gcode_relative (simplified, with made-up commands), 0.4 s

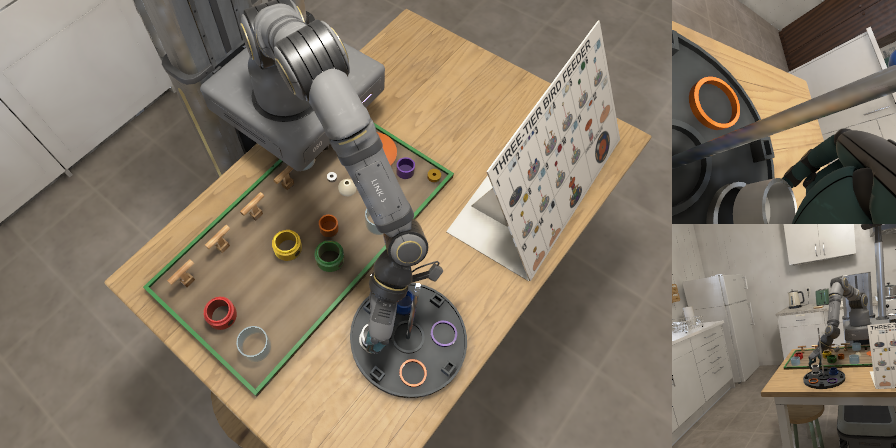R 493 -261 54, -23 -13 -97, 49 -87 0, 22, tips 13 15 104, 12 63 106, 5 37 53. Base. Camera 667 -472 1001, -35 32 -88, 76 65 -7

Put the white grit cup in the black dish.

G91 G1 X0.2 Y0.1 Z-13.7 A0.0 B0.0 C0.0 S7.3
